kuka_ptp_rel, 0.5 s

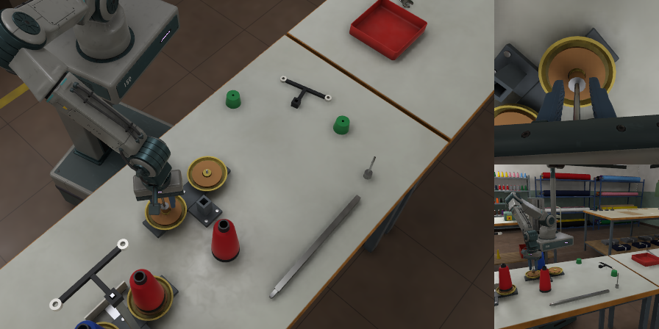R joints 77 58 54 103 -59 52 -123, 454 -333 70, 1 0 -100, -81 -59 -1, 31. Torso joints 536. Base. Camera 911 -770 1264, -23 46 -86, 89 46 0

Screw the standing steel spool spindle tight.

PTP_REL {A1 -4.77, A2 -4.72, A3 -8.09, A4 -0.02, A5 8.30, A6 -5.39, A7 39.47}
GRIP(0.0)
